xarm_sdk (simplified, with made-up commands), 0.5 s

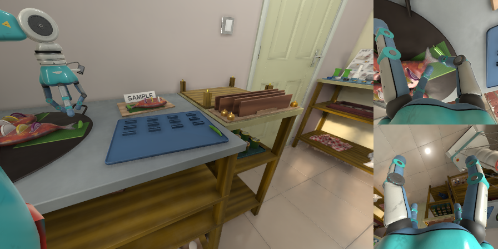R 301 -379 313, 0 0 -100, 0 100 0, 126, tips 0 -73 123, 72 0 123, 0 72 123, -72 0 123. L 229 613 67, 0 1 -100, 98 -20 0, 18, tips 0 16 123, 93 0 111, 0 -16 123, -95 0 110. Base. Head 40 27. Camera 147 59 221, 68 57 -45, 64 -77 0
right.set_servo_cartesian([300.9, -379.1, 313.1, -180.0, -0.1, -180.0])
right.set_gripper_position(850)
right.move_thumb(0.0, -72.6, 123.2)
right.move_index(72.4, 0.0, 123.3)
right.move_middle(0.0, 72.4, 123.3)
right.move_ring(-72.4, 0.0, 123.3)
left.set_servo_cartesian([228.8, 612.8, 67.4, 179.8, -0.3, 78.3])
left.set_gripper_position(121)
left.move_thumb(0.0, 15.7, 122.7)
left.move_index(93.3, 0.0, 111.2)
left.move_middle(0.0, -15.7, 123.5)
left.move_ring(-95.0, 0.0, 109.7)
base.move(0.0, 0.0, 0.0)
head.move(40.0, 27.0)

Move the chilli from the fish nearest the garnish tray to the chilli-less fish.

right.set_servo_cartesian([300.8, -378.9, 313.2, -180.0, -0.1, -180.0])
right.move_index(72.3, 0.0, 123.3)
left.set_servo_cartesian([234.8, 599.5, 47.9, 179.9, -0.2, 70.2])
left.set_gripper_position(122)
left.move_thumb(0.0, 15.8, 122.7)
left.move_index(96.4, 0.0, 108.1)
left.move_middle(0.0, -15.8, 122.8)
left.move_ring(-96.2, 0.0, 108.5)
base.move(0.0, 0.1, 0.0)
